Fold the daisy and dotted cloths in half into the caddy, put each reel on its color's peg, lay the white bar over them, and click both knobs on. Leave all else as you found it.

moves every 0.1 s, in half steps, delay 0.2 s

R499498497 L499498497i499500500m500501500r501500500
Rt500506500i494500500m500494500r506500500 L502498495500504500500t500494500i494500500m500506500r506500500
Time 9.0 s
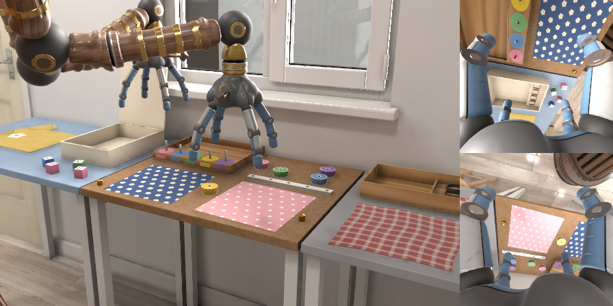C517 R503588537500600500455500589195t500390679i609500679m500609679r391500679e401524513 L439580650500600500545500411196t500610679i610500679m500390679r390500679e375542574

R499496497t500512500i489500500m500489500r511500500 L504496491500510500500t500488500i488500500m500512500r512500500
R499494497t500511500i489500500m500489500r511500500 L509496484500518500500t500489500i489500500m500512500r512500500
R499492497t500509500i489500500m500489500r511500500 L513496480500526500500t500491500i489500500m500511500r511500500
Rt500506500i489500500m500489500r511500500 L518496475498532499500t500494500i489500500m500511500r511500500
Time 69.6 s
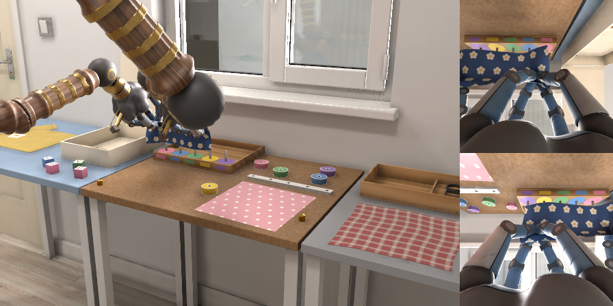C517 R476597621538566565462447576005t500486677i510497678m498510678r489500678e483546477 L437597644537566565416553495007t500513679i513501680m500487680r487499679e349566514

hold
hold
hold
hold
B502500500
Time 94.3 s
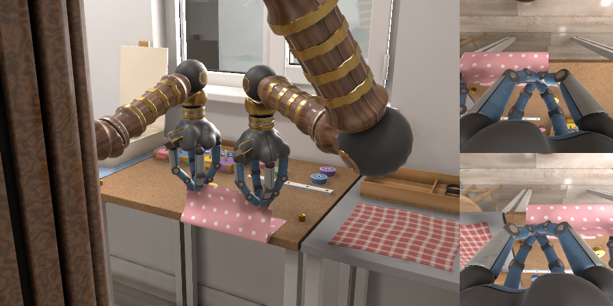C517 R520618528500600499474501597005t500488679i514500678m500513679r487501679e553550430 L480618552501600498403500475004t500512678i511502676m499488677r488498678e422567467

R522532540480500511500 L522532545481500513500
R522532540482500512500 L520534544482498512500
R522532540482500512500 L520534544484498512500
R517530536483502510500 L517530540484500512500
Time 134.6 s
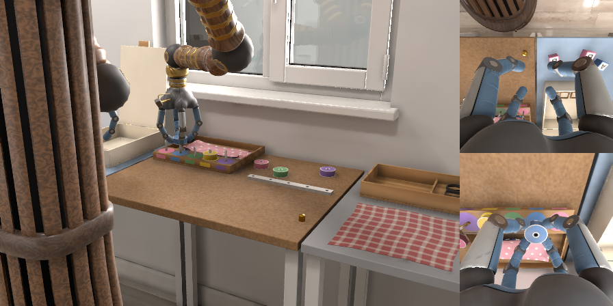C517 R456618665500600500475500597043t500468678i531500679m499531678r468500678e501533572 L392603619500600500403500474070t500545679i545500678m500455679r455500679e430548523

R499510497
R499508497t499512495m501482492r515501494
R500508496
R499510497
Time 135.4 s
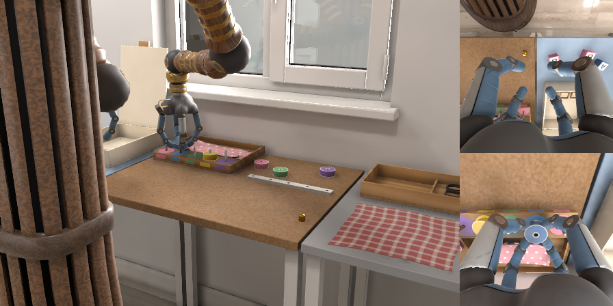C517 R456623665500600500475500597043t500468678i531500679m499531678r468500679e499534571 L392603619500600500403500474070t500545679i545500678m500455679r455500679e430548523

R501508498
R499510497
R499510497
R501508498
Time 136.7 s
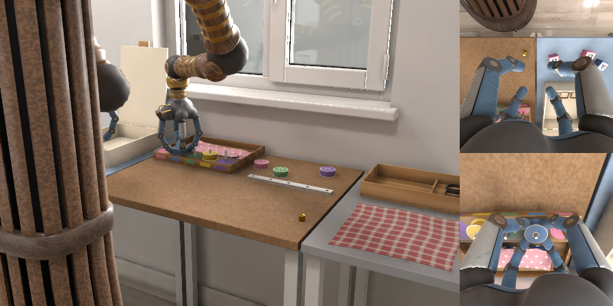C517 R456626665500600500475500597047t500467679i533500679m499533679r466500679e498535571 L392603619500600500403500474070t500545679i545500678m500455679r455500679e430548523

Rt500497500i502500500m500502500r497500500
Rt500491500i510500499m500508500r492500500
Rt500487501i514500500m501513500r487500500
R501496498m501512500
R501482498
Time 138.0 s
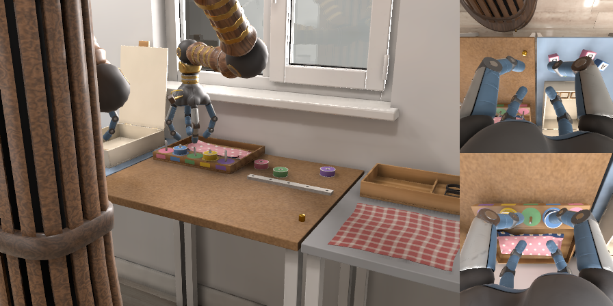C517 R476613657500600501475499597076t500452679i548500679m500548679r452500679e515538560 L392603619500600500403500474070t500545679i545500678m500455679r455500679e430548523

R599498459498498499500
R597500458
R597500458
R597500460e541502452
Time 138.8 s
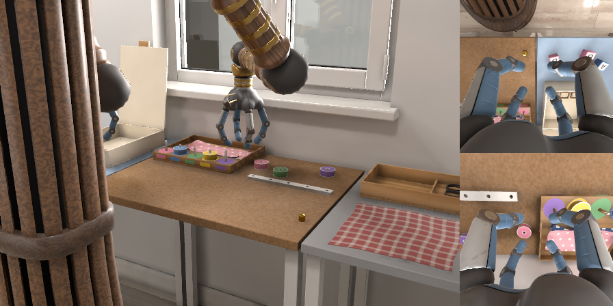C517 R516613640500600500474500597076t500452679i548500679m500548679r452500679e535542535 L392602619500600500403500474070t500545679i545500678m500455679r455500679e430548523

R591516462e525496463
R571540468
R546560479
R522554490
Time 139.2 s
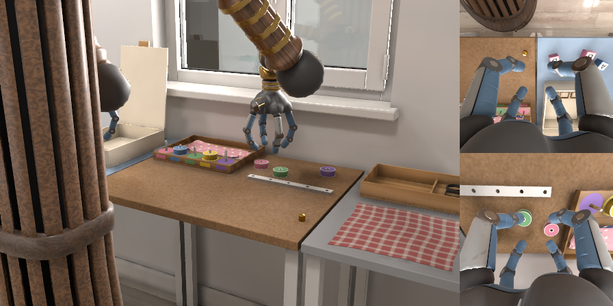C517 R537616631500600500474500597076t500452679i548500679m500548679r452500679e540542526 L392602619500600500403500474070t500545679i545500678m500455679r455500679e430548523

R506532496
R498516499
R496508498
R496504498
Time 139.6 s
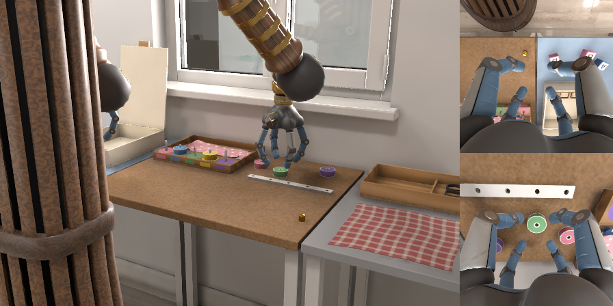C517 R542627629500600500474500597076t500452679i548500679m500548679r452500679e538543526 L392602619500600500403500474070t500545679i545500678m500455679r455500679e430548523

hold
R498500499
hold
hold
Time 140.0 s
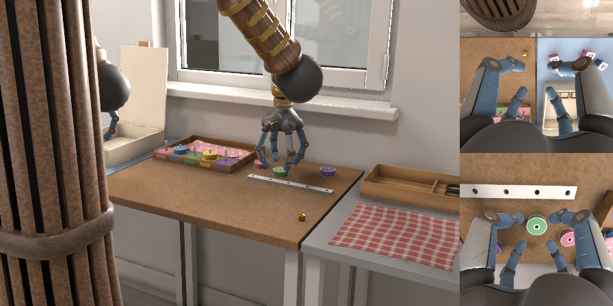C517 R542628629500600500474500597076t500452679i548500679m500548679r452500679e538544526 L392602619500600500403500474070t500545679i545500678m500455679r455500679e430548523

hold
hold
hold
R496496500
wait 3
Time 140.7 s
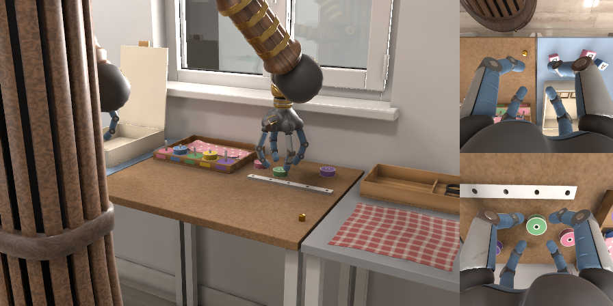C517 R541627629500600500474500597076t500452679i548500679m500548679r452500679e538544526 L392602619500600500403500474070t500545679i545500678m500455679r455500679e430548523

R498506499t500506500i495500500m500495500r504500500
R498514499
R496522498t500506500i495500500m500495500r504500500
R496524500t500506500i495500500m500495500r504500500
R498520499t500506500i495500500m500495500r504500500
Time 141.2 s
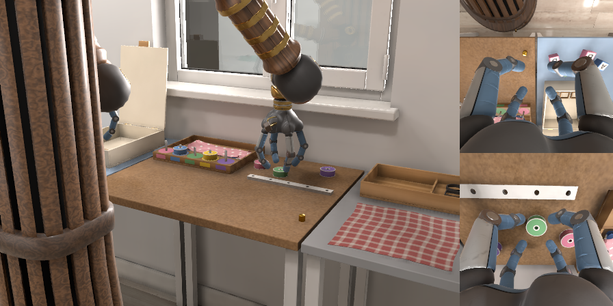C517 R542630629500600500474500597067t500457679i544500679m500544679r455500679e537544526 L392602619500600500403500474070t500545679i545500678m500455679r455500679e430548523

R498514499t500506500i495500500m500495500r504500500
R498508499t500506500i495500500m500495500r504500500
R496504498t500506500i495500500m500495500r504500500
Rt500506500i495500500m500495500r504500500
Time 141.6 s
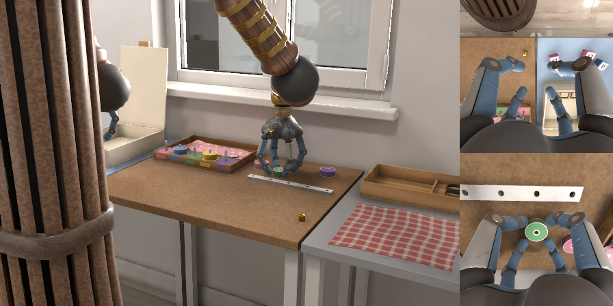C517 R542635629500600500474500597053t500465679i538500679m500538679r460500679e536545527 L392602619500600500403500474070t500545679i545500678m500455679r455500679e430548523

Rt500506500i495500500m500495500r504500500
R498498499t500501500i498500500m500499500r504500501
Rt500500499i500500499m500500499r505500500
Ri500500499m500500499r505500500
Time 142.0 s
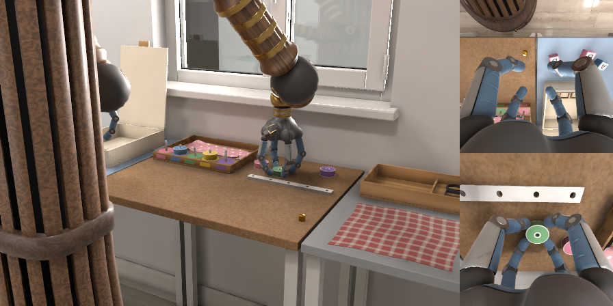C517 R541635629500600500474500597046t500470680i534500679m500535680r464500679e536545527 L392602619500600500403500474070t500545679i545500678m500455679r455500679e430548523

Rr506500499
R498496499r505500500
R498480499t500504498i495500498m500495498r504500498
R496462498t500509496i488500495m500488495r510500495e515490500
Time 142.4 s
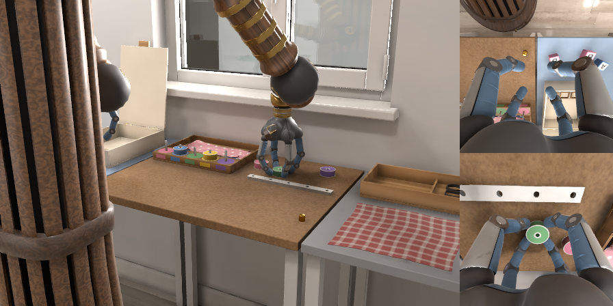C517 R541635629500600500474500597048t500469679i535500679m500536679r469500679e536545527 L392602619500600500403500474070t500545679i545500678m500455679r455500679e430548523

R493438501t500513494i482500492m500482492r516500491e520484500
R484420506i482500492r517500492e518484504
R460420515m500483493e509486515
R433436523e496490529
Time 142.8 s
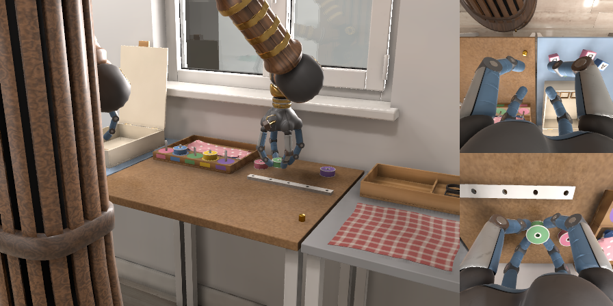C517 R540622630500600500474500597043t500471678i533500678m500534678r470501678e539543526 L392602619500600500403500474070t500545679i545500678m500455679r455500679e430548523

R415460530r515499493e484494541
R406484535e474498548
R403496536e467500549
R402498533e466498548
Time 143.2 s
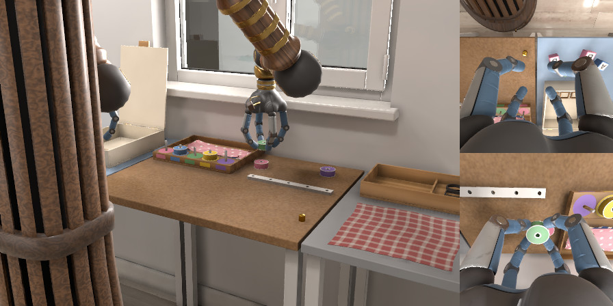C517 R521613637500600500474500597043t500471678i533500678m500534678r470500678e536542533 L392602619500600500403500474070t500545679i545500678m500455679r455500679e430548523

R402498533e465498550
R404498534e462496551
R403498536e461494553
R403498536e459492552
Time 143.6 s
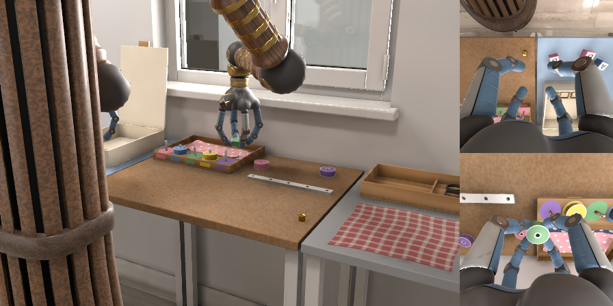C517 R503613644500600499474501597043t500471678i533500678m500534678r470500678e529541544 L392602619500600500403500474070t500545679i545500678m500455679r455500679e430548523

R404500534e457490553
R405498532e453488551
R408500529e452488549
R421502526e456488544
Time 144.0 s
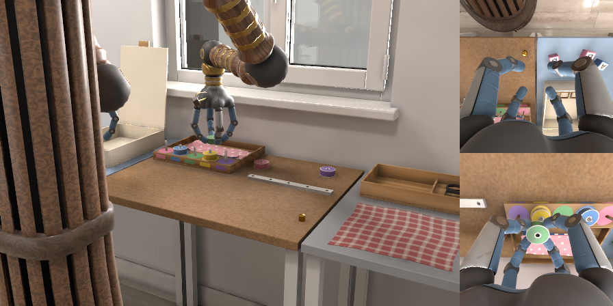C517 R480614653500600499474501597043t500471678i533500678m500534678r470500678e519539556 L392602619500600500403500474070t500545679i545500678m500455679r455500679e430548523

R451506518
R480510506
R494510499
R496506498
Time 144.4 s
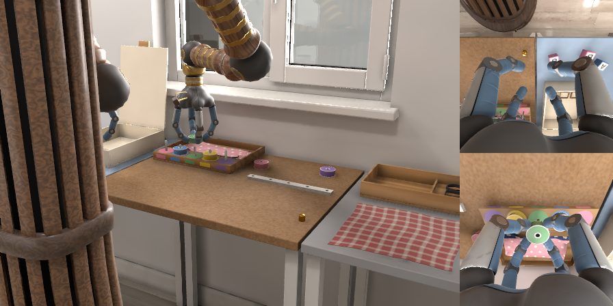C517 R470616657500600499474501597043t500471678i533500678m500534678r470500678e512538562 L392603619500600500403500474070t500545679i545500678m500455679r455500679e430548523

R498504499
R498502499
hold
hold
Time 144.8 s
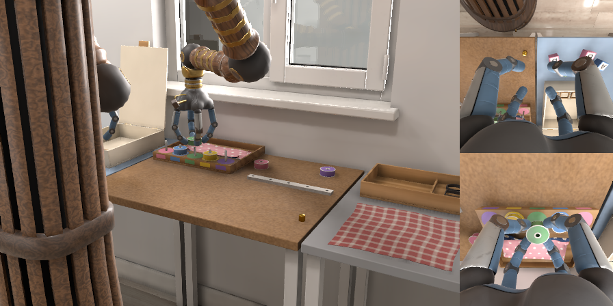C517 R470617657500600499474500597043t500471678i533500678m500534678r470500678e512538562 L392603619500600500403500474070t500545679i545500678m500455679r455500679e430548523

hold
hold
Ri482501492r516498492
R501498498
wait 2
R499498497
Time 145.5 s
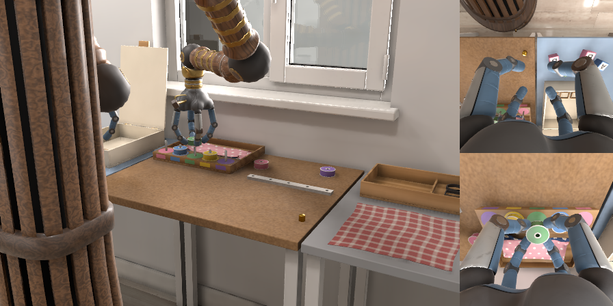C517 R470617657500600500474500597043t500471678i533500678m500534678r470500678e512538562 L392603619500600500403500474070t500545679i545500678m500455679r455500679e430548523

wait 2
R500500496
R498502495
R498506495
R499508497
R501508498
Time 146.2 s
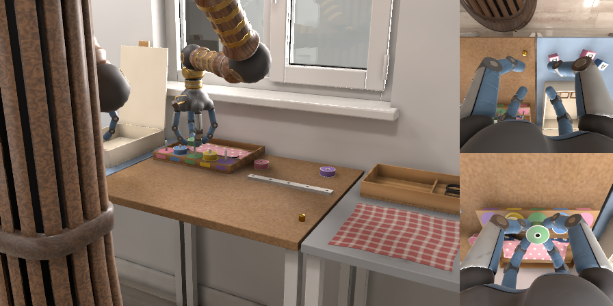C517 R470618656500600500474500597043t500471678i533500678m500534678r470500678e512539561 L392603619500600500403500474070t500545679i545500678m500455679r455500679e430548523

R499508497
R499508497
R498508499
R498510499
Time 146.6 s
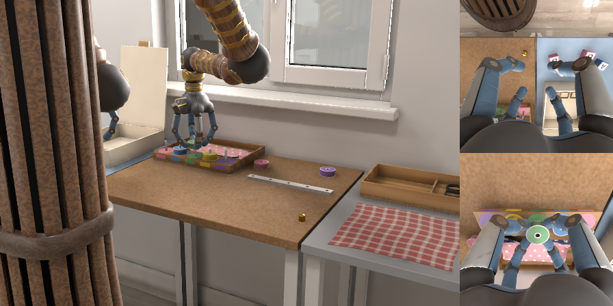C517 R470620656500600500474500597043t500471678i533500678m500534678r470500678e511539561 L392603619500600500403500474070t500545679i545500678m500455679r455500679e430548523

R499510497
R501508498
R501508498
R499508497
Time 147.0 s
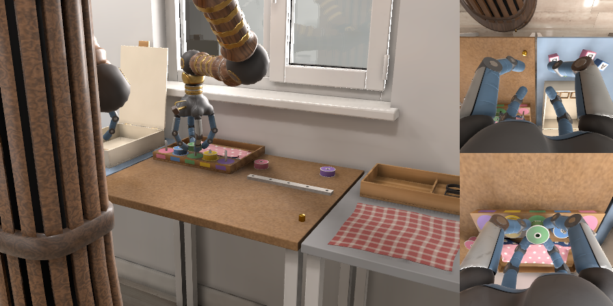C517 R470622656500600500474500597043t500471678i533500678m500534678r470500678e511539561 L392603619500600500403500474070t500545679i545500678m500455679r455500679e430548523

R499508497
R499508497
R499508497
R499508497
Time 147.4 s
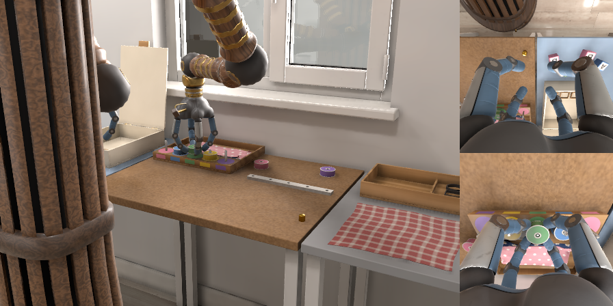C517 R470624656500600500474500597043t500471678i533500678m500534678r470500678e510540561 L392603619500600500403500474070t500545679i545500678m500455679r455500679e430548523

R499508497
R499508497
R498506499t501511495r515499493
R498504499
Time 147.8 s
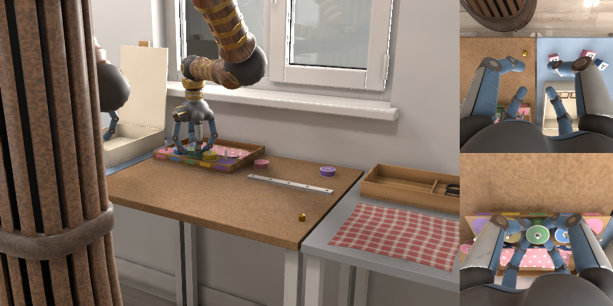C517 R470626656500600500474500597043t500471678i533500678m500534678r470500678e509540561 L392603619500600500403500474070t500545679i545500678m500455679r455500679e430548523

hold
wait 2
R501496498t500505498i491500496m500492497r508500497
R501494498t500499500i499500500m500499500r501500500
R499494497i501500500m500501500r499500500
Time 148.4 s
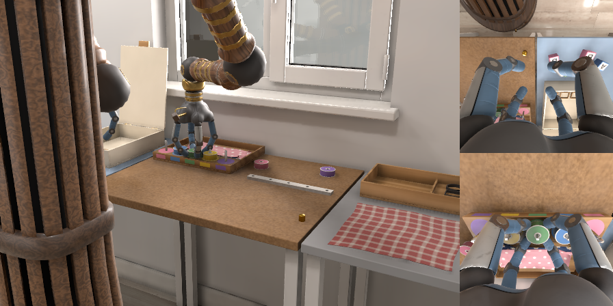C517 R470627656500600500474500597044t500471678i533500678m500534678r470500678e509540561 L392603619500600500403500474070t500545679i545500678m500455679r455500679e430548523

Rt500499500i502500500m500502500r499500500
Rt500498499m500502499r498500499
Rt500497500i502500500m500502500r498500500
Rt500490500i508500500m500508500r490500500
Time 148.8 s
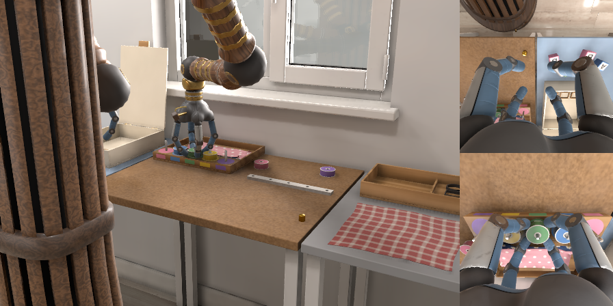C517 R470626656500600500474500597048t500469679i535500679m500536678r468500679e509540561 L392603619500600500403500474070t500545679i545500678m500455679r455500679e430548523

Rt500485500i514500500m500513500r485500500
Rt500487500i511500500m500511500r487500500
R500482500i506500500m500505500
R503462499m500501501
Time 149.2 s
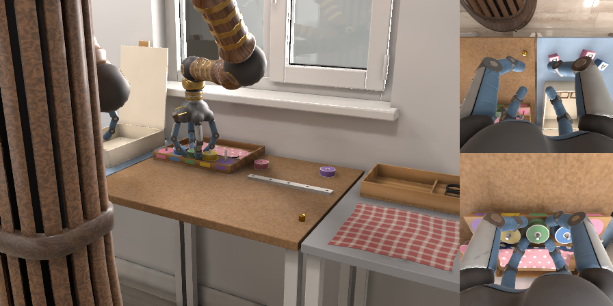C517 R470626656500600500474500597069t500457678i544500678m500545678r458500678e509540561 L392603619500600500403500474070t500545679i545500678m500455679r455500679e430548523

R519442496e529486500
R541434492
R572454490
R595482488
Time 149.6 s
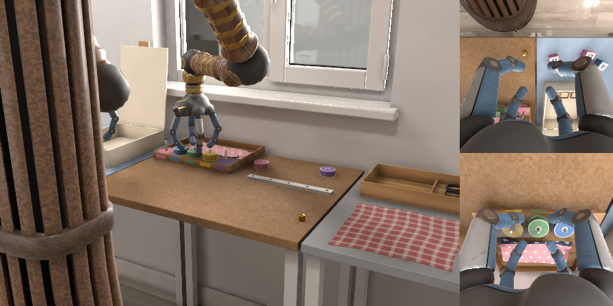C517 R473617656500600500474500597076t500452678i548500679m500548679r453500679e515539559 L392603619500600500403500474070t500545679i545500678m500455679r455500679e430548523

R605496485
R605498485e545492472
R605498485e544488474
R607498486e541488477
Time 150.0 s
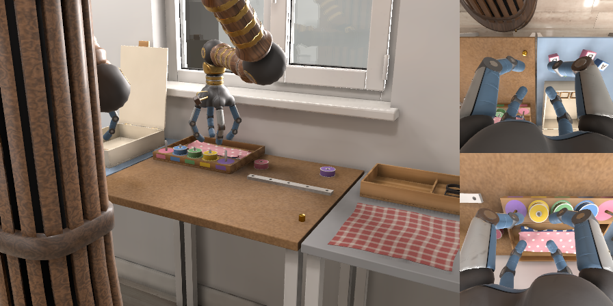C517 R493613653500600500474500597076t500452678i548500679m500548679r453500679e525538552 L392603619500600500403500474070t500545679i545500678m500455679r455500679e430548523

R604506487e534490478
R598516486e528492482
R577540488e514498489
R552560492e499502497
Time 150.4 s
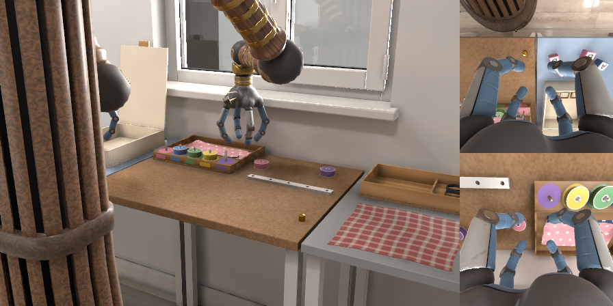C517 R519615650499600500474500597076t500452678i548500679m500548679r453500679e532537547 L392602619500600500403500474070t500545679i545500678m500455679r455500679e430548523

R524554495501500498500
R505534498
R496518498
R496508500
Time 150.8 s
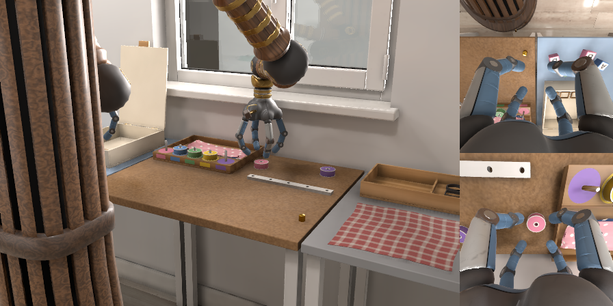C517 R527625649499600500474500597076t500452678i548500679m500548679r453500679e532538546 L392602619500600500403500474070t500545679i545500678m500455679r455500679e430548523

R498504499
hold
hold
R498498499
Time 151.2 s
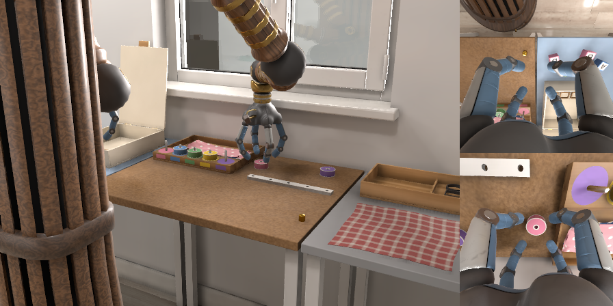C517 R527628649500600500474500597076t500452678i548500679m500548679r453500679e531538546 L392602619500600500403500474070t500545679i545500678m500455679r455500679e430548523

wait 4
R496498498
hold
hold
hold
R498506499t500504500i496500500m500495499r504500500
R498514499m500495499
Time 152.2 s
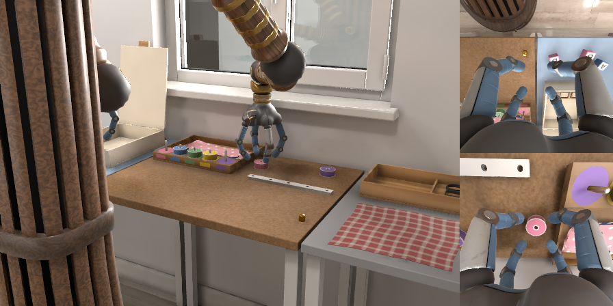C517 R527628649500600500474500597076t500452678i548500679m500548679r453500679e531538546 L392602619500600500403500474070t500545679i545500678m500455679r455500679e430548523

R498520499i496500500m500495500r504500500
R498522499t500504500i496500500m500496500r504500500
R498522499i496500500m500496500r504500500
R496516498t500504500i496500500m500495500r504500500
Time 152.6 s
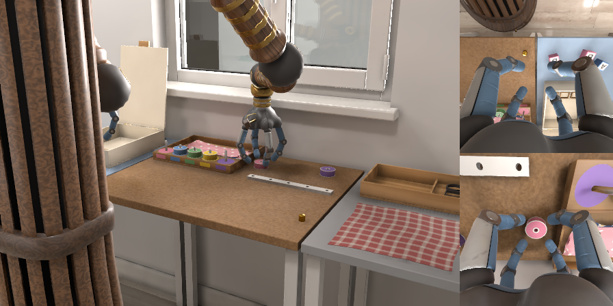C517 R527632649500600500474500597066t500457678i544500678m500543679r457500679e529539547 L392602619500600500403500474070t500545679i545500678m500455679r455500679e430548523

R496508498t500504500i496500500m500496500r504500500
Rt500504500i496500500m500496500r504500500
R498500499t500504500i496500500m500496500r504500500
Rt500504500i496500500m500496500r504500500
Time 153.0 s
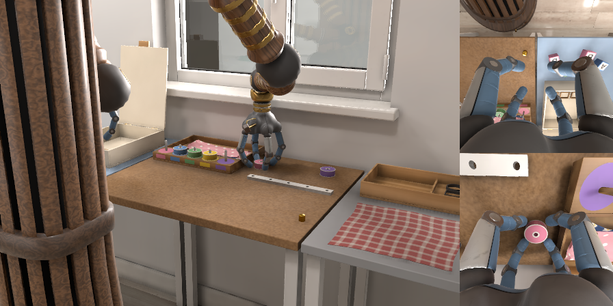C517 R527635649500600500474500597056t500462678i539500678m500538679r462500679e528539548 L392602619500600500403500474070t500545679i545500678m500455679r455500679e430548523

Rt500504500i496500500m500496500r504500500
Rt500504500i496500500m500496500r504500500
Rt500504500i496500500m500496500r504500500
Rt500499500i496500500m500501500r500499500
R498496499t500502499i496500498m500495498r505500498
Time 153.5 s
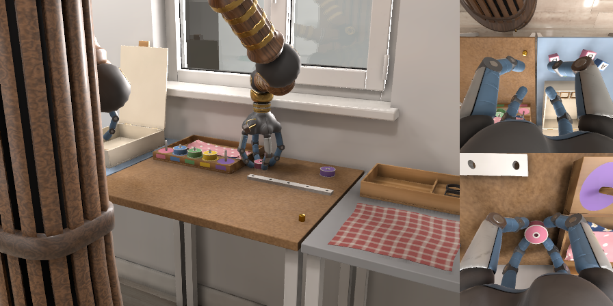C517 R527635649500600500474500597048t500467679i533500679m500534679r466500679e528539548 L392602619500600500403500474070t500545679i545500678m500455679r455500679e430548523

R498482499t500507497i490500495m500488495r511500495
R498462499t500512495i484500492m500482492r518500492
R494438499t500512495e519486497
R484420502e522482501
R461420509
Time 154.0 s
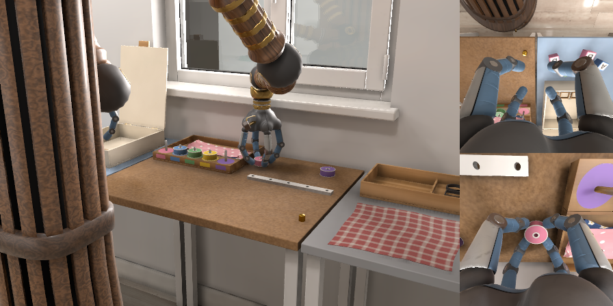C517 R527630649500600500474500597045t500467678i532500678m500532678r468500678e531538546 L392603619500600500403500474070t500545679i545500678m500455679r455500679e430548523

R434436517
R413462523
R405482526
R399496525e462494542
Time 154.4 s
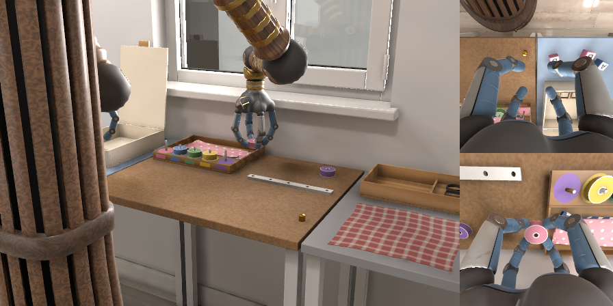C517 R514614653500600500474500597045t500468678i532500678m500532678r468500678e530536550 L392602619500600500403500474070t500545679i545500678m500455679r455500679e430548523

R400498523e461492544
R402498524e456492544
R402498524e452492544
R402498524e450490544
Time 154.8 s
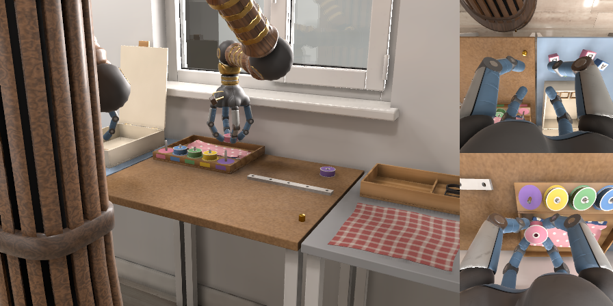C517 R493614659500600500474500597045t500468678i532500678m500532678r468500678e521535559 L392602619500600500403500474070t500545679i545500678m500455679r455500679e430548523

R402498524e447488545
R402498524e443486545
R402498524e439484543
R404496525e438480542
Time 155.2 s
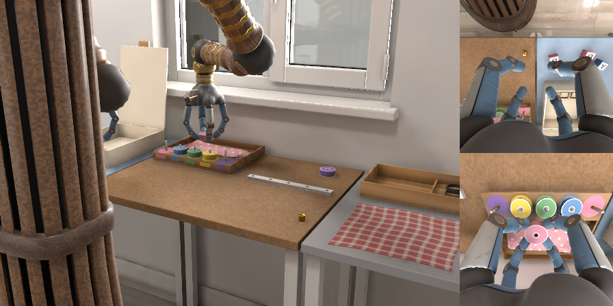C517 R471614664500600499474501597045t500468678i532500678m500532678r468500678e510533569 L392603619500600500403500474070t500545679i545500678m500455679r455500679e430548523

R404498525e434478541
R410498521e435478539
R421498520
R449500512
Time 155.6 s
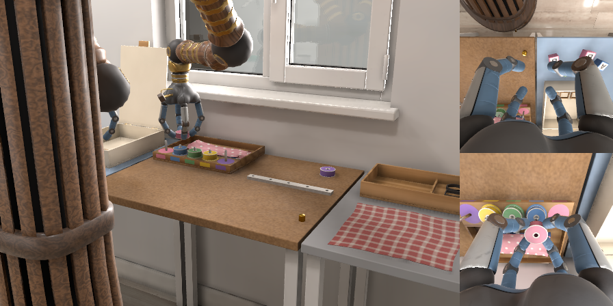C517 R451614670501600499474501597045t500468678i532500678m500532678r468500678e496528578 L392603619500600500403500474070t500545679i545500678m500455679r455500679e430548523

R474504504
R491504500
R496502498
R498500499502500501500
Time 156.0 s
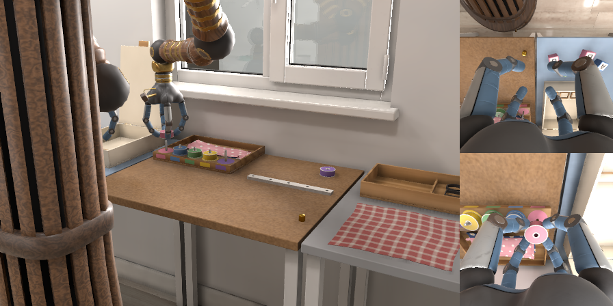C517 R443615673500600500474501597045t500468678i532500678m500532678r468500678e489526581 L392603619500600500403500474070t500545679i545500678m500455679r455500679e430548523

R496500498
hold
hold
hold
